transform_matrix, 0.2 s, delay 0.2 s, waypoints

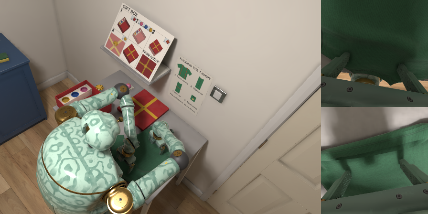R 513 6 804, 0 0 -100, -6 -100 0, 110. L 281 15 796, -21 -1 -98, 5 -100 0, 109. Base. Camera -83 -467 2097, 49 42 -77, 78 -60 16
right matrix: 0.998 -0.057 0.003 0.513 -0.057 -0.998 0.004 0.006 0.003 -0.004 -1.000 0.804; gripper: 0.110
left matrix: 0.977 0.054 -0.206 0.281 0.053 -0.999 -0.010 0.015 -0.206 -0.001 -0.979 0.796; gripper: 0.109
base: 0.000 0.000 0.000

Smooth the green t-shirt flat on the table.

right matrix: 0.998 -0.057 0.003 0.514 -0.057 -0.998 0.004 0.006 0.003 -0.004 -1.000 0.798
left matrix: 0.976 0.041 -0.214 0.281 0.042 -0.999 -0.002 0.015 -0.213 -0.007 -0.977 0.793
base: 0.001 0.000 -0.001
